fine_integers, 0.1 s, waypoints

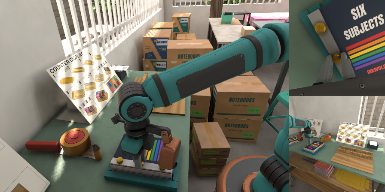R 668 61 890, -1 0 -100, -51 -86 0, 19. Base. Camera 669 472 1369, -5 -86 -51, -99 9 -5
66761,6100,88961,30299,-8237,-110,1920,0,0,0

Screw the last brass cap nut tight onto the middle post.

66781,6111,89002,26308,-17165,-121,1292,75,-50,0
